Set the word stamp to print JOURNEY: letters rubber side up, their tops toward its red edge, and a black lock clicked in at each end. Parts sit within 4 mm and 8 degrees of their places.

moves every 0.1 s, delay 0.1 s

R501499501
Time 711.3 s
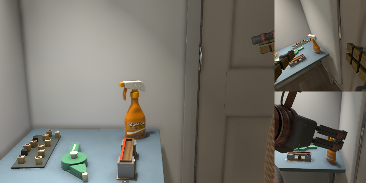C514 R581516458415531542549517586132e607407384

Re503498503
R500499500
hold
hold
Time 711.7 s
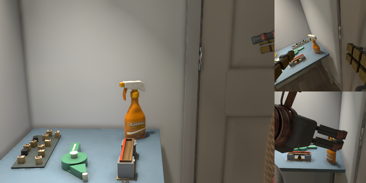C514 R581516458415531542549517586132e608407385

hold
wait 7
R499498499500499499500
R497498497501497498500
R495498495503494497500
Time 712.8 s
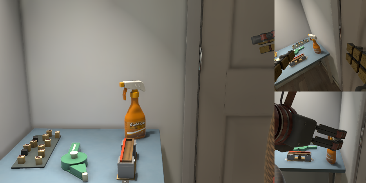C514 R581516457415532541548516586132e607407384

R492498492504491495500
R489497489506487492500
R486497486507484491500
R484497483508481491500
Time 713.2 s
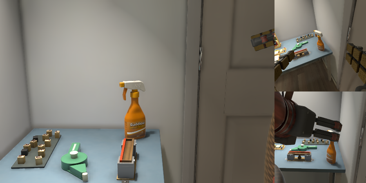C514 R576515453412537530535506594132e606406381

R482497482508478490500
R482497483508475491500
R482498483508474492500
R482498485507474493500
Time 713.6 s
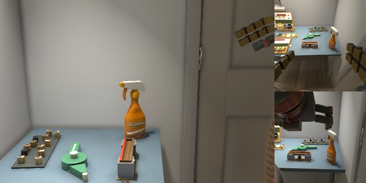C514 R568514446412548506502491600132e608405375

R482498485507474493500
R482498485507473494500
R500499501500500500500
hold
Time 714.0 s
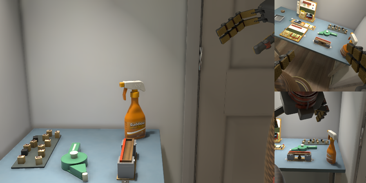C514 R560514439420557480465483592132e614404378

hold
hold
R501499501
hold
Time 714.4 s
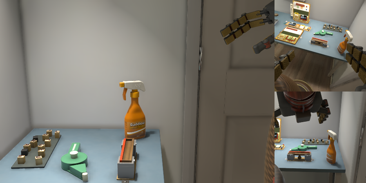C514 R563514441417554488477485596132e613404377

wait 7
R501499500
hold
R498498500500499500500
R493496500500497500500
R488494499500494499500
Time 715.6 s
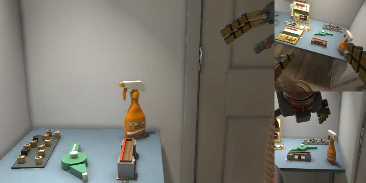C514 R562514441417554488476485596132e613404377

R482494497501490498500
R501499501500500500500
hold
hold
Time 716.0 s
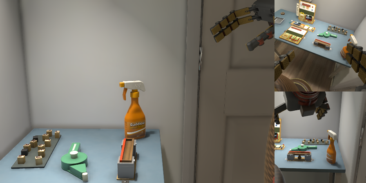C514 R558513441419556482469486594132e615403378

R500499500
hold
hold
Re500498502
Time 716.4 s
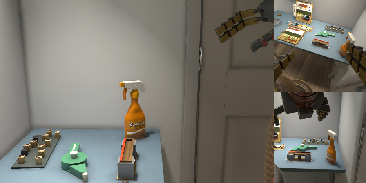C514 R560513441418555484472486595132e614403378

hold
hold
hold
hold
R501498500
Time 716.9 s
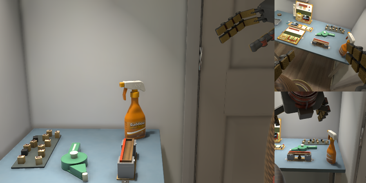C514 R560513441418555484472486595132e614403378

hold
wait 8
R500499500
R500498500e500498502
R499497500501499500500
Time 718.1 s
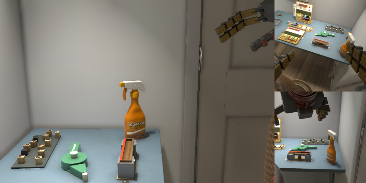C514 R560513441418555484472486595132e614403378

R499496500501498500500
R499496500501498500500
R499495501501498500500
R498496501502498500500
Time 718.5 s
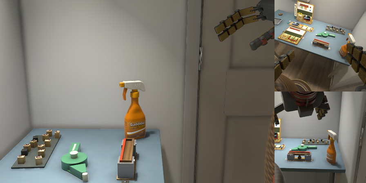C514 R559512440418555483470484594132e614402378

R498497501502498500500
R498497501502497500500
R498498502502497499500
R498499502501497499500
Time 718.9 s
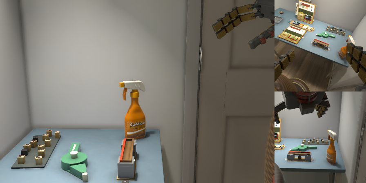C514 R558511441419556482467482592132e615402378

R499499502501498500500
R499499502501498500500
R499500502501498500500
hold
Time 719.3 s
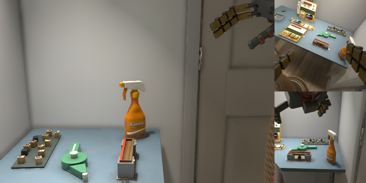C514 R557511441420557480463480591132e615402379

R500500501501499500500
R500499501
Re498464535
hold
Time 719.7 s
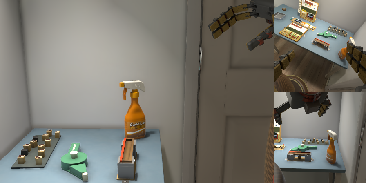C514 R557511442421558479461479590132e616402380

hold
Re498464535
Re497464535
R501498501
hold
R501499501
R501499501
hold
